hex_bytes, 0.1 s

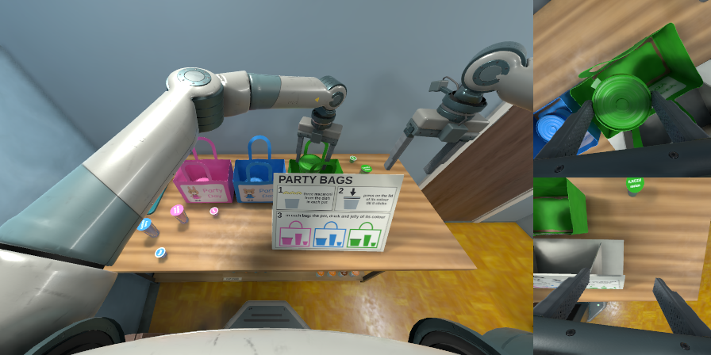R 415 373 366, 0 100 0, 99 0 -15, 101. L 168 472 489, 0 100 0, 91 0 -41, 91. Base. Head 0 49. Camera 663, 0 75 66, 100 0 0

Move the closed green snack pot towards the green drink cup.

80080080080080080036F7FD7FE90E800800800589800800800800800
